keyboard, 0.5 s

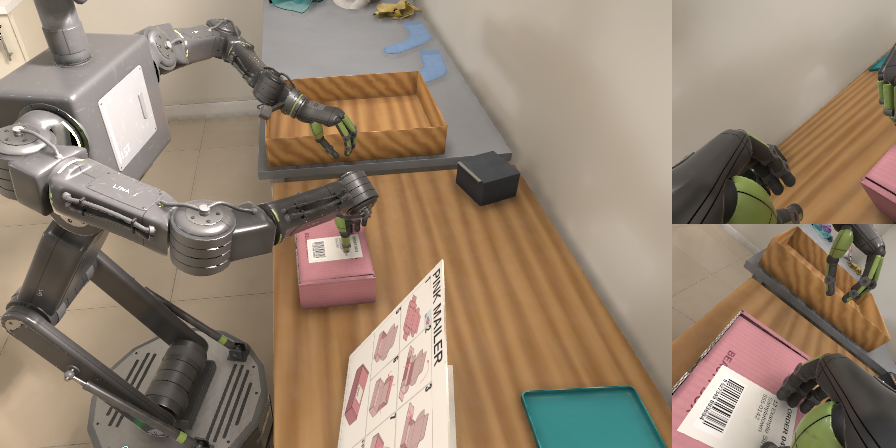R -3 761 906, -1 100 2, -4 -2 100, 44, tips 15 17 124, 21 76 125, 4 76 125, -13 77 122, -27 79 109. L -9 689 1137, 38 90 -19, -88 42 22, 17, tips 15 -31 124, 21 -62 125, 3 -62 125, -13 -63 121, -27 -65 109. Base. Camera 1639, -2 62 78, 100 3 0

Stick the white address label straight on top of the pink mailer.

R> d13 f17 w1 x1 L> a1 r1 x1
